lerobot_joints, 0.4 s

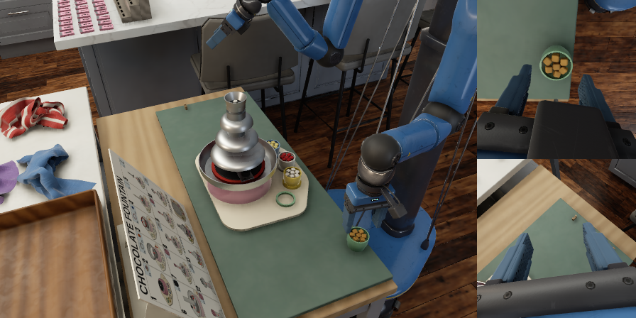R joints 5 5 137 -22 -100 -161, 504 -332 333, 58 -42 -70, -58 -81 0, 68. L joints 22 -6 115 0 -109 -122, 368 331 100, 0 0 -100, -98 18 0, 66. Torso joints 687. Base. Camera 845 814 835, -25 -72 -64, -93 36 -3
{"right_j1.pos": 4.5, "right_j2.pos": 5.3, "right_j3.pos": 136.5, "right_j4.pos": -22.0, "right_j5.pos": -100.2, "right_j6.pos": -161.2, "right_grip.pos": 72, "left_j1.pos": 21.8, "left_j2.pos": -6.1, "left_j3.pos": 114.9, "left_j4.pos": 0.0, "left_j5.pos": -109.0, "left_j6.pos": -122.0, "left_grip.pos": 70, "t1.pos": 687.1, "forward.pos": 0.0, "left.pos": 0.0, "turn_left.pos": 0.0}

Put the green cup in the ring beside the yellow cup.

{"right_j1.pos": 4.5, "right_j2.pos": 5.3, "right_j3.pos": 136.5, "right_j4.pos": -22.0, "right_j5.pos": -100.2, "right_j6.pos": -161.3, "right_grip.pos": 72, "left_j1.pos": 21.8, "left_j2.pos": -6.3, "left_j3.pos": 113.6, "left_j4.pos": 0.1, "left_j5.pos": -107.5, "left_j6.pos": -121.9, "left_grip.pos": 70, "t1.pos": 687.0, "forward.pos": 0.0, "left.pos": -0.1, "turn_left.pos": 0.0}
